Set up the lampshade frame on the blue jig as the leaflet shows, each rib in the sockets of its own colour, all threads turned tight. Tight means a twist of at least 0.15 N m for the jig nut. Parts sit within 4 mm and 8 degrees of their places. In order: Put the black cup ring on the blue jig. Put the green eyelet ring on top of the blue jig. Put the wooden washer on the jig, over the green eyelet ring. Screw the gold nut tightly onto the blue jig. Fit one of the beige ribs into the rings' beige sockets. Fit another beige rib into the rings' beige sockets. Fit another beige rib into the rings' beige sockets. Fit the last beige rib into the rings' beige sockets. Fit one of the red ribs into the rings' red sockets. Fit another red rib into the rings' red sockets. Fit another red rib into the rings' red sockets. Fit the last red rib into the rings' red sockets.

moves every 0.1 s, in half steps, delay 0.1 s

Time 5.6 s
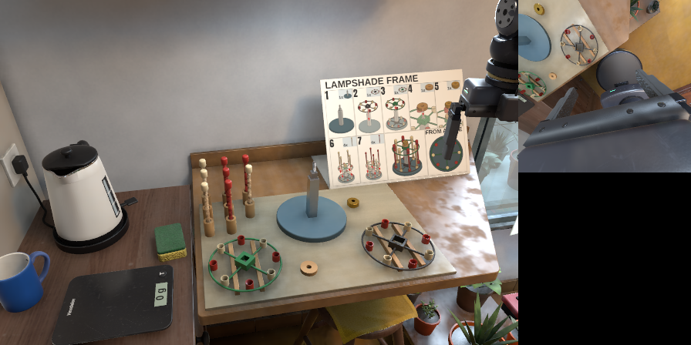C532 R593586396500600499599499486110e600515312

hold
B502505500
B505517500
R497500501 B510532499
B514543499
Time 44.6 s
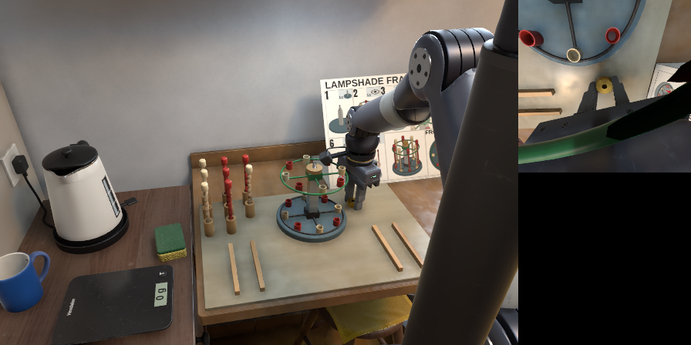C532 R557654455500600500458500591029e567543388

R501448498500492500500
R501420498500482500500
R501400496500470500500
R501390496500464500500
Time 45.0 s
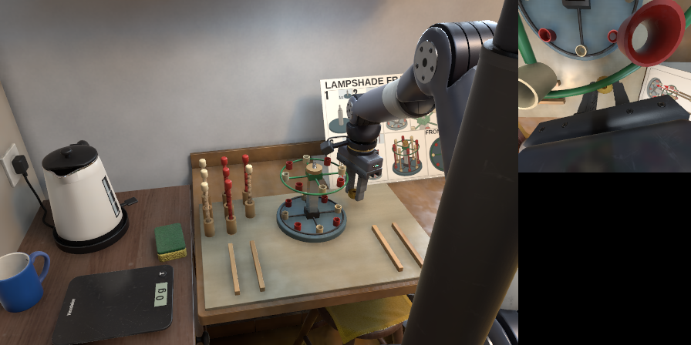C532 R556644455500600500452500588029e568539384

R499388496500464500500
R494398494500466500500
R485412489500466500500
R460438480500466500500
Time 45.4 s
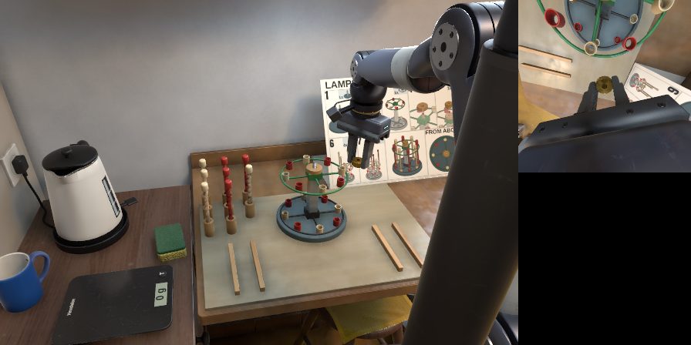C532 R556621454500600500431500572029e569532375

R436460468500466500500
R414476459500466500500
R409486456500466500500
R422490462500472500500
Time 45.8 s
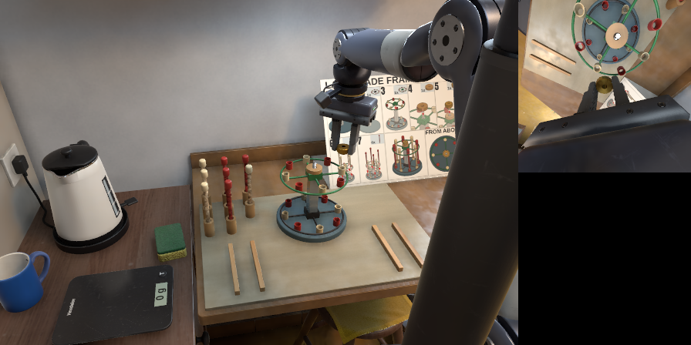C532 R545611449500600500416500555029e564528369

R444490472499478502500
R466494481499486502500
R483496488500492500500
R493498496
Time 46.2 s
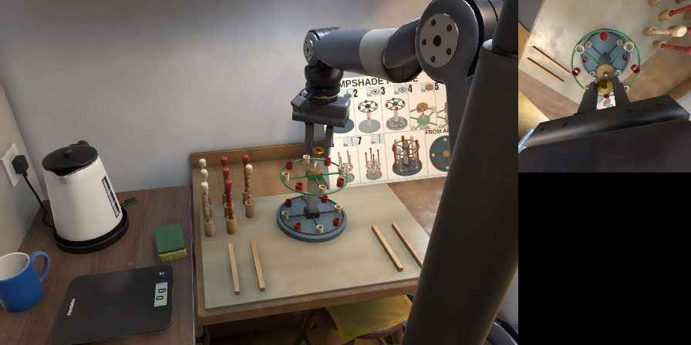C532 R529609442500600500407500536029e560527365

hold
R502498499
hold
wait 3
R502508499
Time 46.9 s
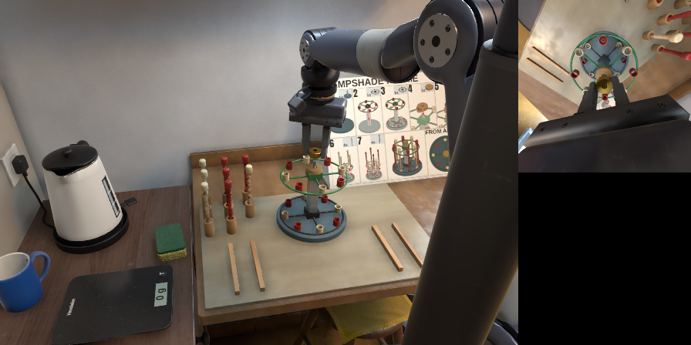C532 R528609441500600500406500535029e559527365

R502518499
R502520499
R501512498
hold
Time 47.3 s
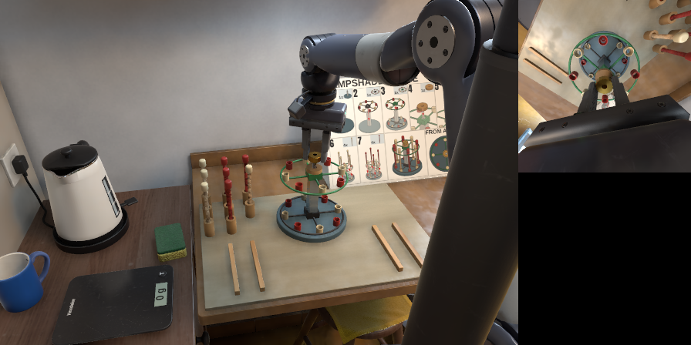C532 R528612441500600500406500535029e559528366

R501504498
hold
hold
R502502499
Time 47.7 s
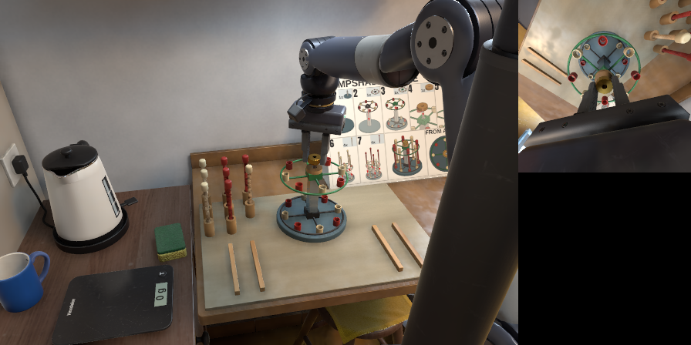C532 R528613441500600500406500535029e559528366

R502504499499504502500
R503506497499516502500
R501506496500534500500
R501504498500566500500
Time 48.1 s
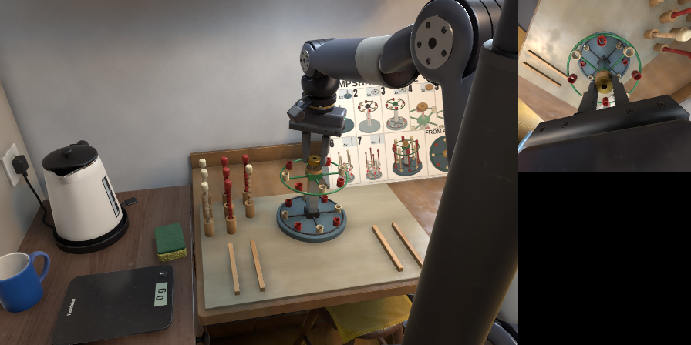C532 R528614441500600500407500538029e559528366

R501500498500592500500
R501500498500604500500
R501500498499606502500
R501500498499604502500
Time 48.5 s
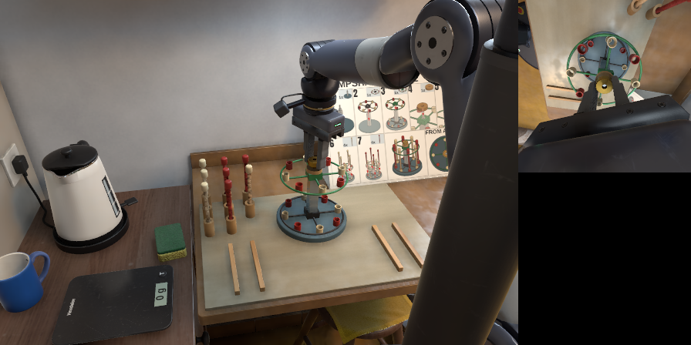C532 R528615441500600500440500580029e559528366

R500500500499606502500
R500500500499606502500
R500500500499606502500
R500500500499606502500
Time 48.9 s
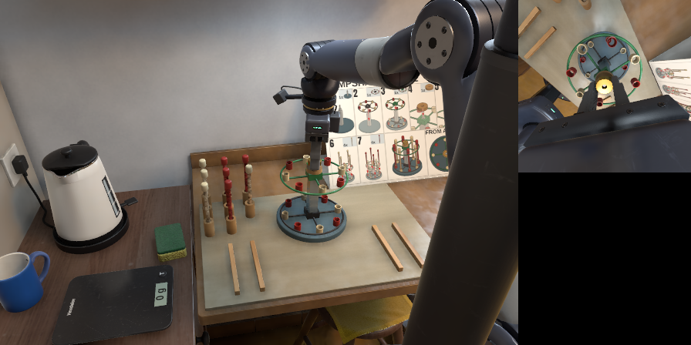C532 R528615441501600500524500597028e559528366

R500500500499606502500
R500500500499604502500
R500500500499606502500
R501500502501608502500
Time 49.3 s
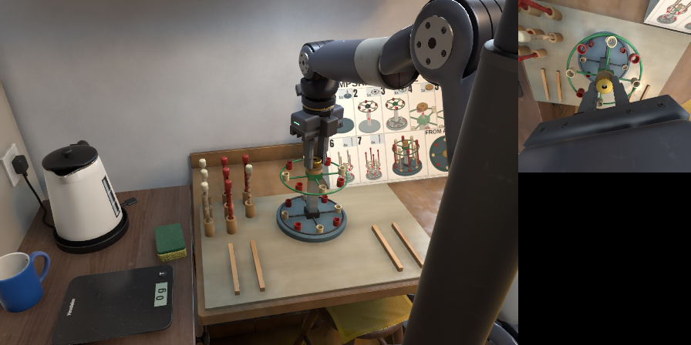C532 R528615441501600500586499551028e559528366

R501500502501606502500
R501500502501606502500
R501500502501604502500
R502500501501606502500
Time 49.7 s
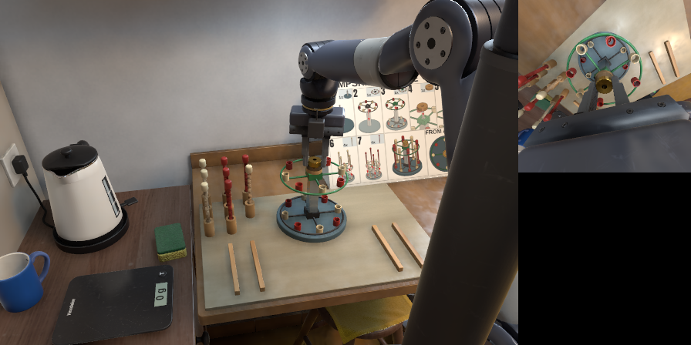C532 R528615441501600500596499473028e559528366

R502500501501606502500
R504500501501606502500
R504498501501604502500
R504498501501606502500
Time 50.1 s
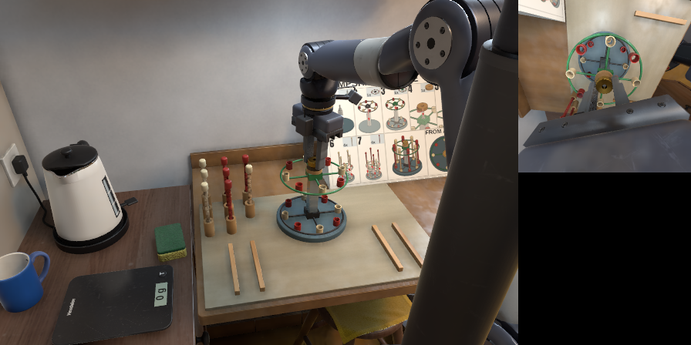C532 R528615441501600500557499418029e559528367

R504498501500606500500
R504498501500604500500
R504498499500606500500
R504498499500606500500
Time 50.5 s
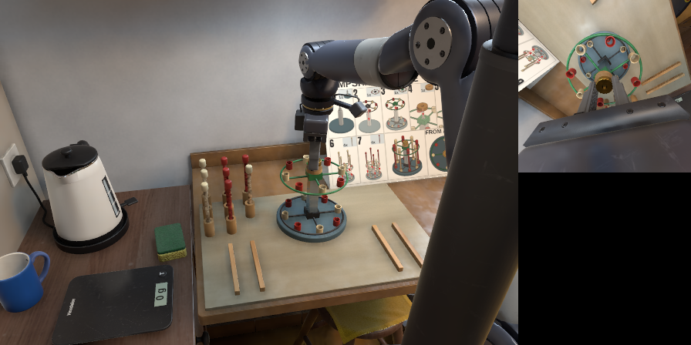C532 R528615441500600500472500404028e559528367

R504498499500600500500
R502498499500562500500
hold
hold
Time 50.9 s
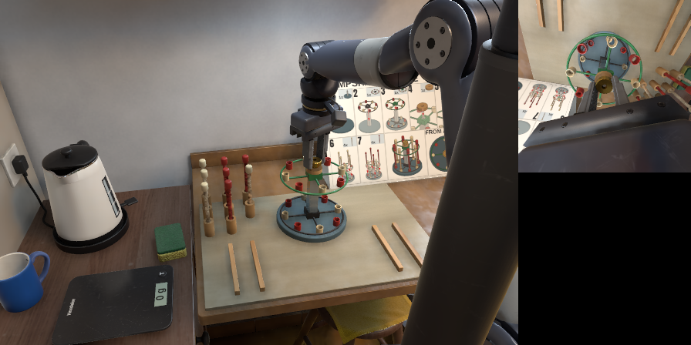C532 R528615441500600500419500441028e559528367

hold
R502500499500484500510
R502500499500464500500
R502500499500434500500
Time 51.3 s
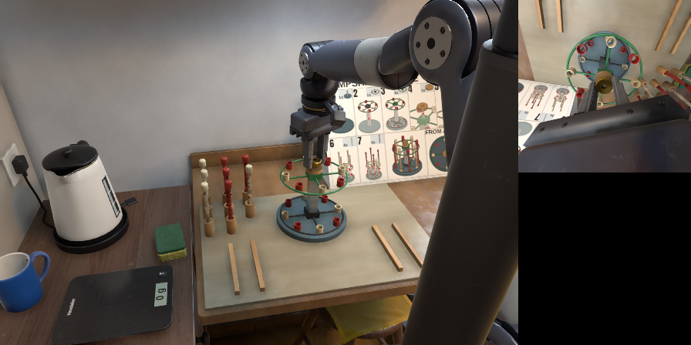C532 R528615441500600500421500439031e559528367

R502500499502406501500
R502500499502394501500
R503498497500394500500
R501498496500392500500
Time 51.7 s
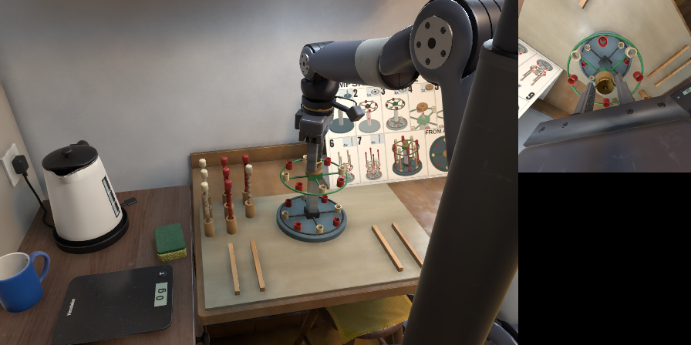C532 R528615441500600500472500404038e559528367

R501498498500392500500
R502498499500392500500
R502498499500394500500
R502498499502392501500
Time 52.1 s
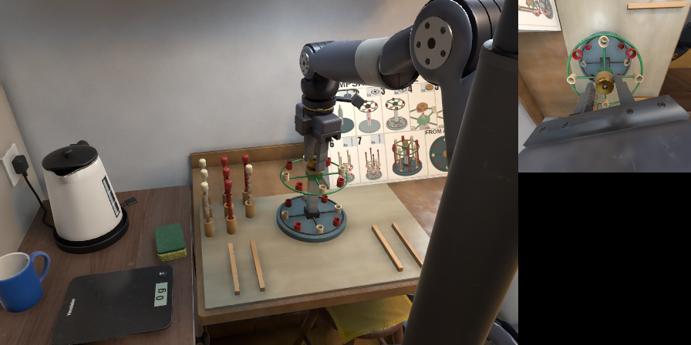C532 R528615441500600500542500409038e559528367

R501498498502390499500
R502498499502392499500
R502500499500392500500
R502500499500392500500
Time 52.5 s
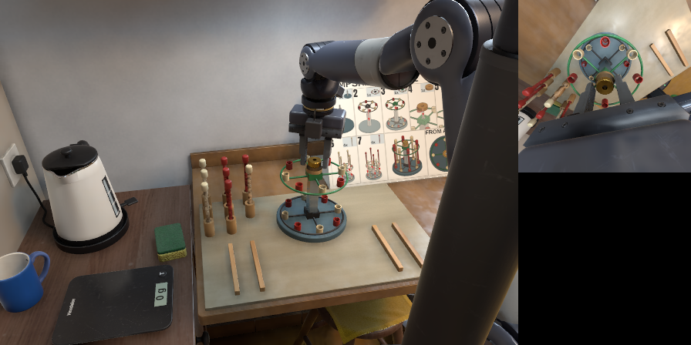C532 R528615441500600500597500477038e559528366

R501498498501392498500
R501498498501392498500
R502498499500392500500
R502498499500392500500
